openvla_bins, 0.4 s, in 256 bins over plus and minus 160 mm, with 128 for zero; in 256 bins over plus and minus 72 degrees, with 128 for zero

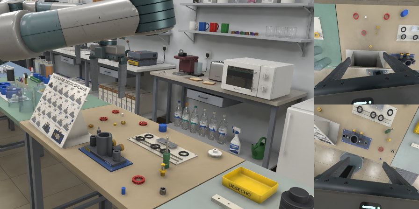R -179 -49 1065, -5 96 28, 79 21 -58, 128. L -365 -217 1535, -5 96 28, 79 21 -58, 128. Base. Camera 590, 5 -96 -28

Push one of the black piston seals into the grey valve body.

128 128 129 128 128 128 255 128 128 130 128 128 128 255 170 106 123
